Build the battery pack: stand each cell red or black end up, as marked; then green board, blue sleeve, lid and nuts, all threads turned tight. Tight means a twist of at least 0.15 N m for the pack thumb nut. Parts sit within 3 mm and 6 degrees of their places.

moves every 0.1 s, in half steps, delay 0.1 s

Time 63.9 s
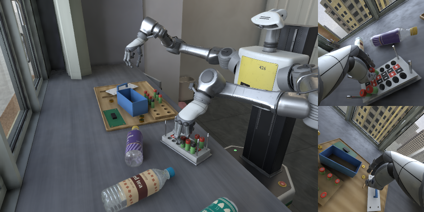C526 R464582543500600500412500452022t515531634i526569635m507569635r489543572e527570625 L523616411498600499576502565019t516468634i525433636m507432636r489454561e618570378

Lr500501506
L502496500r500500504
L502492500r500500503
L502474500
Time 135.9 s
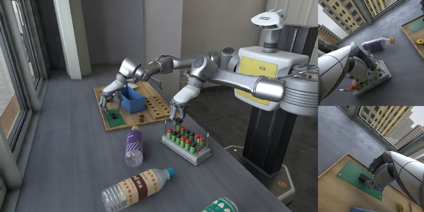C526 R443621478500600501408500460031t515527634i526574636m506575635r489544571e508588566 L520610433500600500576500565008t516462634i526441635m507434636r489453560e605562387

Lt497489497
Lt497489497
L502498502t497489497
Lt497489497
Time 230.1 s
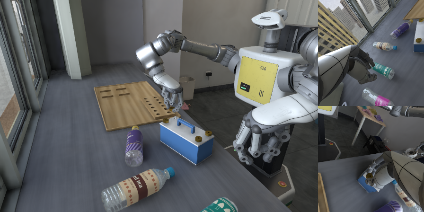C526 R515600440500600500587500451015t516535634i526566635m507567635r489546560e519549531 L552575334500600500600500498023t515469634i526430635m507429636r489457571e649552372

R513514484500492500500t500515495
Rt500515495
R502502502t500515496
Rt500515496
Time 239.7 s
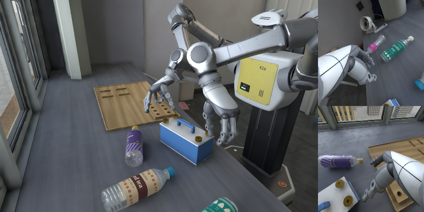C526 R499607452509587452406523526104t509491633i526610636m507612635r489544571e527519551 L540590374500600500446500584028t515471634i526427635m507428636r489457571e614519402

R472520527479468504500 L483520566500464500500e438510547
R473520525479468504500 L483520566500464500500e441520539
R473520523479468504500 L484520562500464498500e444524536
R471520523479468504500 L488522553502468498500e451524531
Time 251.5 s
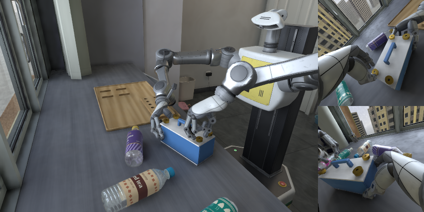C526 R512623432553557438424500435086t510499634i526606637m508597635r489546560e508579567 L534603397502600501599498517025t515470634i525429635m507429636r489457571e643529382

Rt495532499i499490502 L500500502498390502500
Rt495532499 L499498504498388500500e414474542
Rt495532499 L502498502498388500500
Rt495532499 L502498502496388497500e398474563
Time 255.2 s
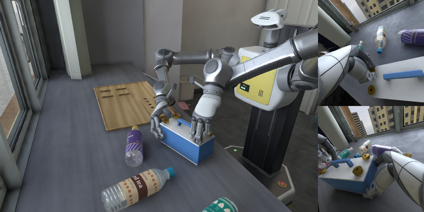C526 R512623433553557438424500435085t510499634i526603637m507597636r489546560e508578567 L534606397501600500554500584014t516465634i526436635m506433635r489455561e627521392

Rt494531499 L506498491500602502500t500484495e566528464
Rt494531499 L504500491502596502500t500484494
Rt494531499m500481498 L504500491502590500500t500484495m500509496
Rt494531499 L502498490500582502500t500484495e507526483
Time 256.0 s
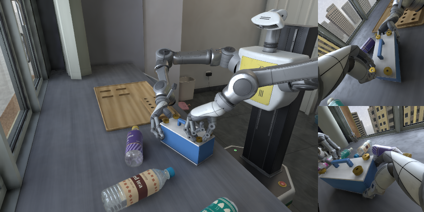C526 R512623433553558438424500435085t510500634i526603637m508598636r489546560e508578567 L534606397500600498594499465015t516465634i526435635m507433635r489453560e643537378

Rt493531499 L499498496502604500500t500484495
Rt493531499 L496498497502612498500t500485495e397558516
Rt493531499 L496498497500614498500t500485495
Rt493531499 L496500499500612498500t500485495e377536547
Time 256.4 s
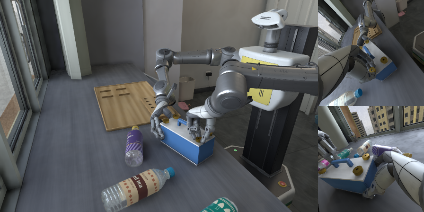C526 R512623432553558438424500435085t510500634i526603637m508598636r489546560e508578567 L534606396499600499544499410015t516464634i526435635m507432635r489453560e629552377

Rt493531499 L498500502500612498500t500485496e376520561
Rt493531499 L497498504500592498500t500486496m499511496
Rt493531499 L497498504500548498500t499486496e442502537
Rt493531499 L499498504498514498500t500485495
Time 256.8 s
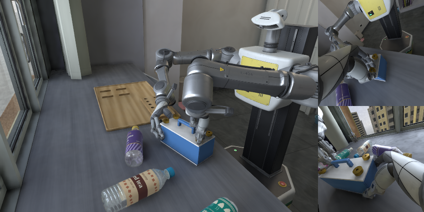C526 R512623432553558438424500435085t510500634i526603637m508598636r489546560e508579567 L534606396499600501469500405015t516464634i526435635m507432635r489453560e608557386

Rt493531499 L499498504498502500500t499485495
Rt493531499 Lt499485495
Rt493531499 Lt500492498i499504499m500506498
Rt493531499 L497496504t500499500i500501500m500501500
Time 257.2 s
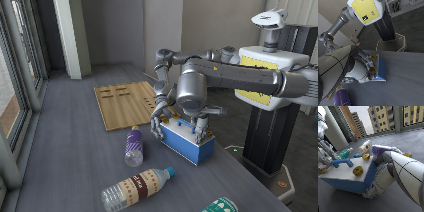C526 R512623432553558438424500435085t510500634i526603637m508598636r489546560e508579567 L534606396499600500463500407014t516464634i526435635m506432636r489453560e606556387

Rt493531499 L497490504t500501500i500499500m500499500
Rt493531499 L499480504
Rt493531499 L501478504500480500500t500501499i499500499m500500499
Rt493531499i500495501 L502486500500436500500t500501500m500499500
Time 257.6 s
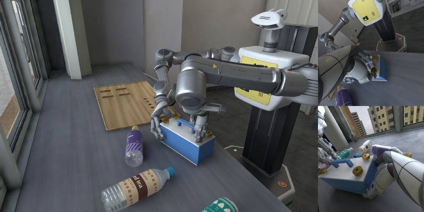C526 R512623432553558438424500435085t510500634i526603637m508598636r489546560e508579567 L533604396499600500464500407017t516465634i526433635m506431636r489453560e606555388

Rt493531499 L504496499500402500500t499504500i500496500m500497500r500502505e584482455
Rt493531499 L507498497500388500500m500498500r500503507
Rt493531499 L506496499502386502500r500503507e605464464
Rt493531499 L504498501502386502500r500501506
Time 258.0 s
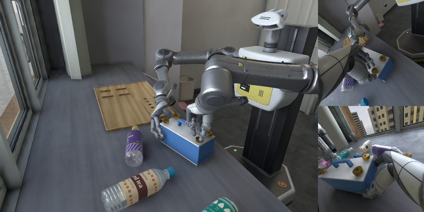C526 R512623432553558438424500435085t510500634i526604637m508598636r489546560e508578567 L534603396500600498533498406024t515469634i526430635m507429635r489456566e622551380

Rt493531499 L504496501502390502500i500499500
Rt493531499 L504498503502398502500e565448503
Rt494531499 L504498503501404504500r500500501e546434517
Rt494531499 L503498505499410504500r500500501
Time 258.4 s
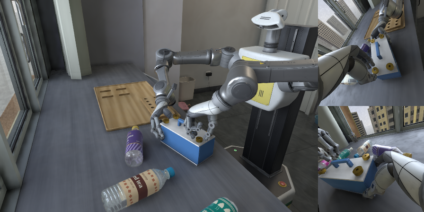C526 R512623432553558438424500435085t510500634i526604637m508598636r489546560e508579567 L534603395501600499590499456024t515469634i526429635m507429635r489456570e641540377

Rt494531499 L505496505500416502500
Rt494531499 L503498505500414502500e497492504
Rt494531499 L503500505500404502500e480512498
Rt494531499 L502500502500396502500
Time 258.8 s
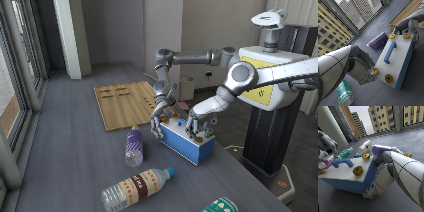C526 R512623432553558438424500435085t510500634i526604637m508598636r489546560e508578567 L535603396501600500598499519024t515469634i526429635m507429635r489456571e645531381

Rt494531499 L500498502500390502500
Rt494531499 L499498504498388500500e411476537
Rt494531499 L501498504498388500500
Rt494531499 L501498504498388498500e395476559
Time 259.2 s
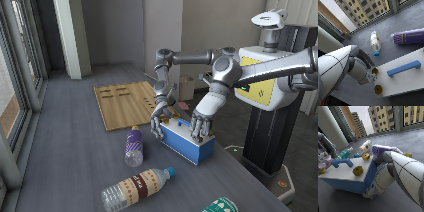C526 R512623432553558438424500435085t510500634i526604637m508598636r489546560e508578567 L535603396500600501555499584024t515469634i526429635m507429635r489456571e633530384

Rt494531499 L501498504498388498500
Rt494531499 L501498504499386496500e395482575
Rt494531499 L502498502499386496500
Rt494531499 L499496504499388496500e408502572
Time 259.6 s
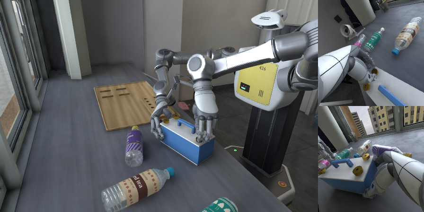C526 R512623432553558438424500435085t510500634i526604637m508598636r489546560e508578567 L534603396499600501475498597024t515469634i526429635m507429635r489456571e614525397

Rt494531499 L501500504499388496500e412500583
Rt494531499 L501502504498402498500e423498583
Rt494531499 L501510504500442500500
Rt494531499 L502518502
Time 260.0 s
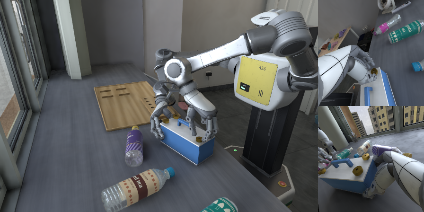C526 R512623433553558438424500435085t510500634i526604637m508598636r489546560e508578567 L534604397499600500416500555024t515469634i526429635m507429635r489456571e598524412

Rt494531499
Rt494531499
Rt494531499
Rt494531499
Rt494531499 L502500500t500499500i500502500m500503500
Rt494531499 Lt501496500i500504500m500505500
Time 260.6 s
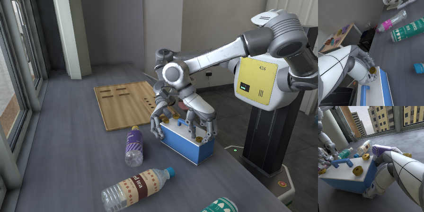C526 R512623433553558438424500435085t510500634i526604637m508598636r489546560e508578567 L534606397500600501415499552024t515470634i526429635m507429635r489456571e595525413

Rt494531499 Li500504500m500505500
Rt494531499 Li500505500m500505500
Rt494531499 Lt500502500i500505500m500500499
Rt494531499 Lt500493498i499503499m500504498r500500499
Rt494531499 Lt502480494i498508497m500509496r500500497
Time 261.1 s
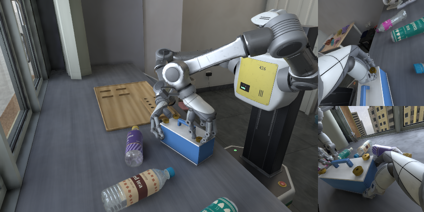C526 R512623433553558438424500435085t510500634i526604637m508598636r489546560e508578567 L534606397500600501415499552019t515468634i526434636m507433635r489456571e595525413

Rt494531499 Lt503474491i498510496m500512495
Rt494531499 L504498501500512500500t502479493i499509497m500510496r500500497e497498505
Rt494531499 L504498499500554500500t502479493i499510497m499510496r500500497
Rt494531499i500495501 L502498498500592502500t502479493r500500497
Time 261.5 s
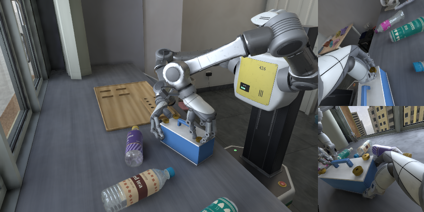C526 R512623433553558438424500435085t510500634i526604637m508598636r489546560e508578567 L534606397500600501419500559015t516466634i526434635m507435635r489456568e596524414

Rt494531499 L504498499500608502500t502476492i498511496m499511496r500500497
Rt494531499 L504498499500612502500t503473489i497513495m500512495r500499497e570478453
Rt494531499 L502498498500614502500t503470488i497514495m500512494r500499497
Rt494531499 L502498498500612502500t503470488r500499497
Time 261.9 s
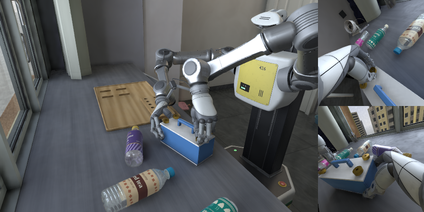C526 R512623433553558438424500435085t510500634i526604637m508598636r489546560e508578567 L534606397500600500486500599014t516466634i525434635m507436635r489456564e609518406

Rt494531499 L504498499500612502500t503471488e593514431
Rt494531499 L504498499502612502500t503471488r500499498
Rt494531499 L502498498502612502500t503471488e594532437
Rt494531499 L502498498502610502500t503472488i498515494r500498499
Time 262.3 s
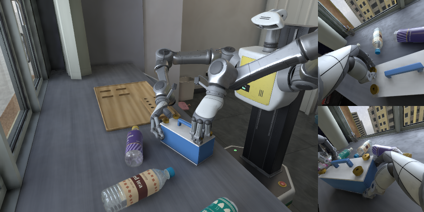C526 R512623432553558438424500435085t510500634i526604637m508598636r489546560e508578567 L535606397501600500563500578014t516465634i525433635m507436635r489455561e628520392

Rt494531499 L502498498502604502500t503472488m499512495e564526466
Rt494531499 L502498498502596502500t502472489
Rt494532499 L502498498502586502500t502472489
Rt494531499 L500498498502578502500t502473489i497516494e505520487
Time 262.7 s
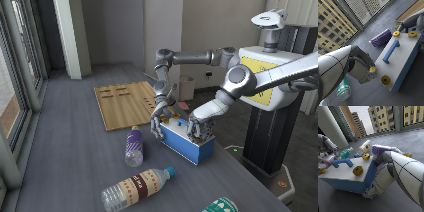C526 R512623432553558438424500435085t510500634i526604637m508598636r489546560e508578567 L535606396500600500599500515014t516464633i526433635m507435635r489453560e642525385

Rt494531499i499496501 L500498500500574502500t502473489e498554469
Rt495531499 L500498500500576500500t502473489e490590457
Rt495531499 L500498498502582500500t502473489e476606458
Rt495531499i500494501m499481498 L502498500502592500500t502473489
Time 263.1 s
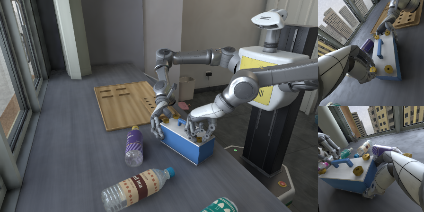C526 R512623432553558438424500435086t510500634i526605637m508598636r489546560e508578567 L534606396499600499591500459013t516464633i526433635m507436635r489453560e643535379

Rt495531499 L502498500502602498500t502473489
Rt495531499 L500498502502610498500t502473489i497517494
Rt494531499 L500498502502612498500t502474489e386548529
Rt494531499 L502498502500612498500t502473489
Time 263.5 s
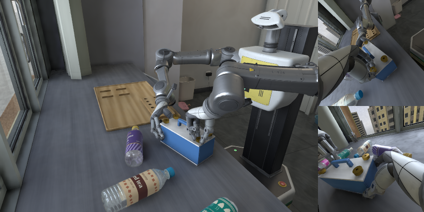C526 R512623432553558438424500435085t510500634i526604637m508598636r489546560e508579567 L534606396499600500539501408013t516464633i526432635m507435635r489453560e630551377

Rt494531499 L502498502500612498500t502474489e377528557
Rt494531499 L502498502500598498500t502474489e392514560
Rt494531499 L504498503500558498500t502474489
Rt494531499 L504498501498520498500t502474489
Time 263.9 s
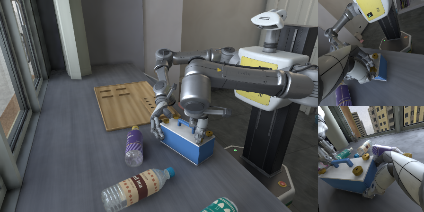C526 R512623432553558438424500435085t510500634i526604637m508598636r489546560e508578567 L534606396499600501467501406014t516464633i526432635m507436635r489453560e609556386

Rt494531499 Lt502473489
Rt494531499 Lt501473489
Rt494531499 Lt501482494i498511497m500508497
Rt494531499 L504496501t500496499i500503499m500502499
Rt494531499 L504492501t500501500i500499500m500499500
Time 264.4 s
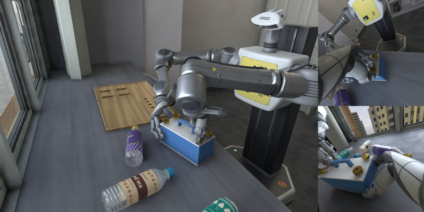C526 R512623432553558438424500435085t510500634i526604637m508598636r489546560e508578567 L534606396499600501464501407014t516464633i526432635m507435635r489453560e606556388

Rt494531499 L502482500
Rt494531499 L502476500500488500500i500499500
Rt494531499 L504482503500446500500t500501500m500500499e539484477
Rt494531499 L504494501500408500500t499504500i500497500m500495500r500502504e582480457
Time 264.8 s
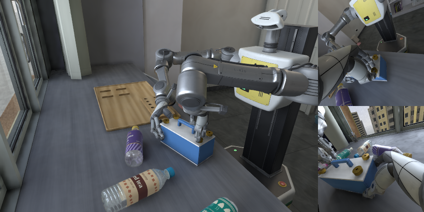C526 R512623432553558438424500435085t510500634i526604637m508598636r489546560e508578567 L534604396500600501467500406016t516465633i526431636m507434635r489453560e607554388

Rt494531499 L506498499502390500500i500498500r500503507
Rt494531499 L504498501502386500500t499503501r500503507e608472460
Rt494531499 L504498501502386502500r500501506
Rt494531499 L504496503502390502500r500500504e592448490
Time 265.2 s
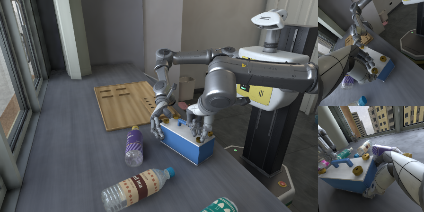C526 R512623432553558438424500435085t510500634i526604637m508598636r489546560e508578567 L534603396501600500539500408024t515469634i526428636m507429635r489456566e627549379

Rt494531499 L504498503502398502500r500500503
Rt494531499 L503496505500406502500
Rt494531499 L503498505500414502500e528436522
Rt494531499 L503498507502418502500
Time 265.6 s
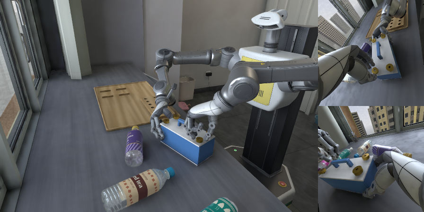C526 R512623432553558438424500435085t510500634i526604637m508598636r489546560e508578567 L535603395501600500592499460025t515470634i526428636m507429635r489456571e643537378

Rt494531499 L503498507500422502500
Rt494531499 L503498507500416502500
Rt494531499i500496501 L501498504500406502500
Rt494531499 L499498504500396502500
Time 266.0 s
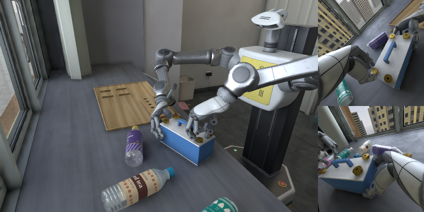C526 R512623432553558438424500435085t510500634i526604637m508598636r489546560e508578567 L535603396500600501596500527025t515470634i526428636m507429635r489456571e643528383

Rt494531499 L499498504498390500500
Rt494531499 L499498504498388500500e404472550
Rt494531499 L499498504498388498500
Rt494531499 L499496504498388498500e391478568
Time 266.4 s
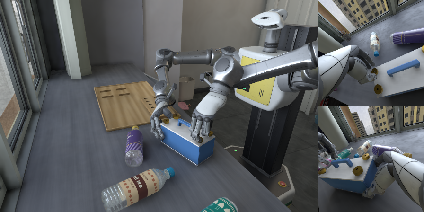C526 R512623432553558438424500435085t510500634i526605637m508598636r489546560e508579567 L535603396499600502556499583025t515470634i526428636m507429635r489456571e631524388

Rt494531499 L499498504498388498500
Rt494531499 L501498504498388498500
Rt494531499 L501500504499388496500e404514565
Rt494531499 L501498504501388496500
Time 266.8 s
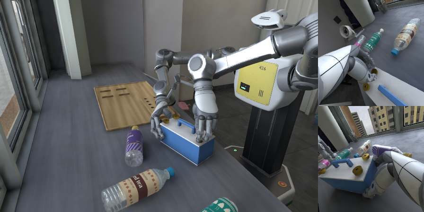C526 R512623432553558438424500435085t510500634i526605637m508598636r489546560e508579567 L534603396498600501477499597025t515470634i526428636m507429635r489456571e612522401

Rt494531499 L501498504501388496500e416522565
Rt494531499 L502508502501416496500e435522552
Rt494531499 L499518504500460498500e460522527
Rt494531499 L504518503
